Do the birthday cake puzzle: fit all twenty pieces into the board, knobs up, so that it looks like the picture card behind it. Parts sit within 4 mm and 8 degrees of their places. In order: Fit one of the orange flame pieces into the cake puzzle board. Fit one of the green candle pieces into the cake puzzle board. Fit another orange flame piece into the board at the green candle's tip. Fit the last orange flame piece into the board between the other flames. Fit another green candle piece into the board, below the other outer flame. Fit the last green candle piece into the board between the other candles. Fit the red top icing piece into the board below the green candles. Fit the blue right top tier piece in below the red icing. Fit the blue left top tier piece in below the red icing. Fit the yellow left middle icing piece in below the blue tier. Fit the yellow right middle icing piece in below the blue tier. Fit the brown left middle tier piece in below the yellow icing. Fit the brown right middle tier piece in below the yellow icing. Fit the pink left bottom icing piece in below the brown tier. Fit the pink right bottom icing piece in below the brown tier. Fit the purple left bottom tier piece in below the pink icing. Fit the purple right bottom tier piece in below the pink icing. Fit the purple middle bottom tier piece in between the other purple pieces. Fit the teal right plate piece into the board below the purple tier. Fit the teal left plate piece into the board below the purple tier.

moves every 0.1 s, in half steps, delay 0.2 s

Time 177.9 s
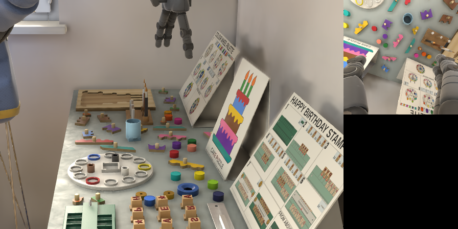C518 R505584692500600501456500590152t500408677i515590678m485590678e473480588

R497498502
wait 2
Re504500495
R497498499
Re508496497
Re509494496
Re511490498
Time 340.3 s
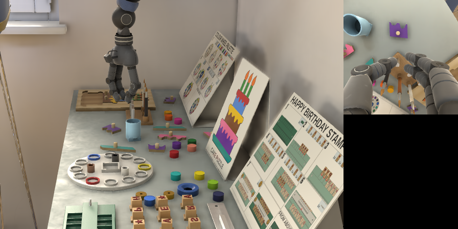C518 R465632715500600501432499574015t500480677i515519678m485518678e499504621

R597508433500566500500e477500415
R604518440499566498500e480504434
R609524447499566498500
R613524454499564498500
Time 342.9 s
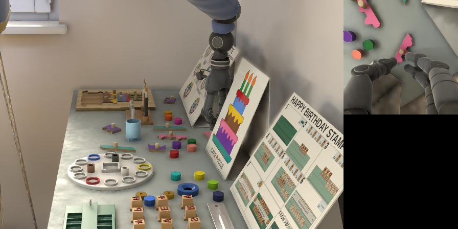C518 R539644685500600500567500574015t500480677i515519678m485518678e493513598

R498520501
R498510501500500500500
hold
hold
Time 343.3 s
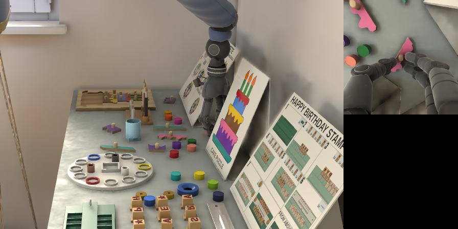C518 R538650687500600500567500574015t500480677i515519678m485518678e493516600

hold
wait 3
R500496500
hold
hold
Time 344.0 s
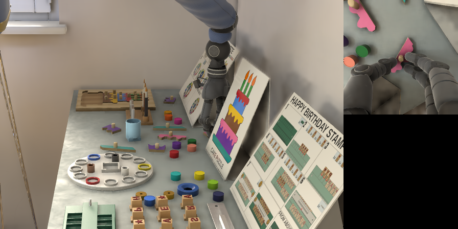C518 R538650687500600500567500574015t500480677i515519678m485518678e493517600

hold
Rt500505500i500494500m500495500
hold
Rt500505500i500494500m500495500
Rt500505500i500494500m500494500
Rt500501500i500498499m500495500
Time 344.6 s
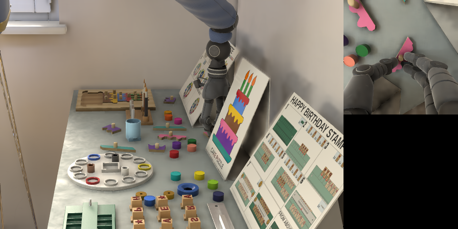C518 R539650686500600500567500574008t500484677i515515679m485515678e493517600

Rt500499500i500499499m500494500
Rt500503498i500495498m500499499
Rt500506497i500493498m500499498
R496492501t500506498i500494498e501492502
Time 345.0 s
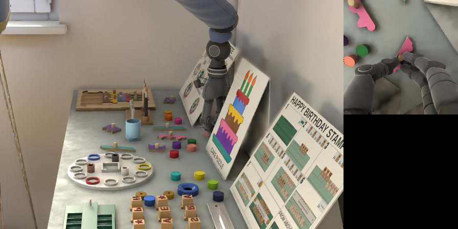C518 R539650686500600500567500574003t500485677i515513679m485508678e493517600

R496480501
R496462505500498500500
R491446511500494500500
R474432529500480500500
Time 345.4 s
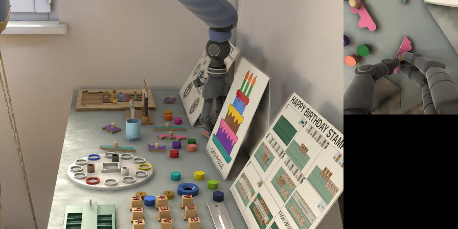C518 R538648686500600500567500574001t500487676i515513679m485508676e493514599

R447426554500462500500
R428428576498448501500e517456539
R422432585498442501500e518452548
R422434585498442501500
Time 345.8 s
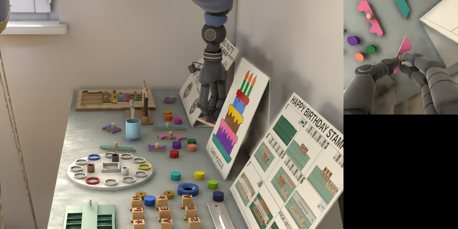C518 R531635694501600501552499586001t500487676i515513679m485508676e495506602

R420436586499440503500
R419440585499440503500
R419442585499440503500e515462569
R419446587498440501500e515460577
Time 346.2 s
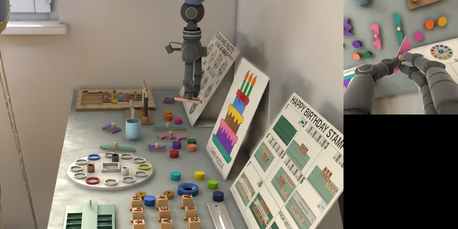C518 R515622711501600500511500599001t500487676i515513679m485508676e498497613

R418452590498440501500e513464580
R413464593499436503500e507448598
R413482593499436503500e504444608
R412492595501434502500e497464612
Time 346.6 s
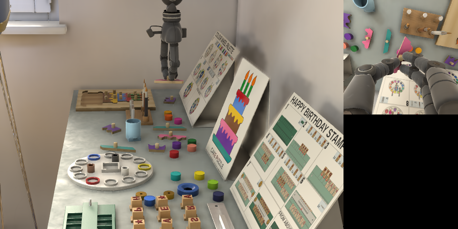C518 R500612727501600500473500596001t500487676i515513679m485508676e500490626

R410498596501434502500e496488603
R411508590500434500500e491504606
R417518591500436500500e487508611
R414540588501438502500e484522609
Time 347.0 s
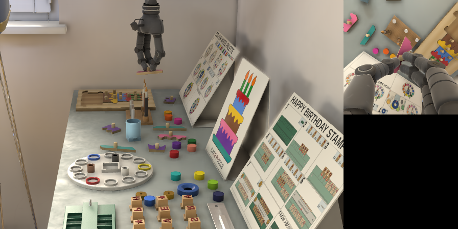C518 R480611749500600500428500569001t500487676i515513679m485508676e499481655

R418544590501438502500e480530607
R419550585501440502500e476542602
R423552582500442500500e474552599
R422550581502442499500
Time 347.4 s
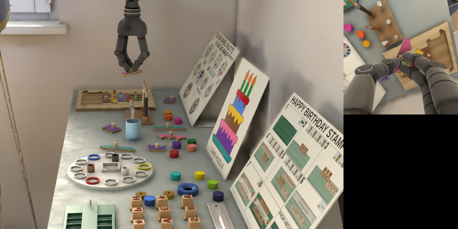C518 R463619767500600500405500530001t500487676i515513679m485508676e495487679

R418556583502442499500
R420550586502442499500
R419554585500440500500
R425550576501446502500
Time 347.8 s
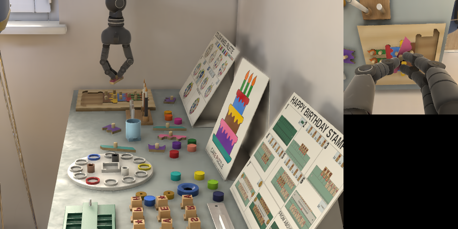C518 R449629782500600500400500494001t500487676i515513679m485508676e489494695

R443540559503460501500e467562548
R464526536502474499500e482570519
R484512513502488499500e494548502
R497500502
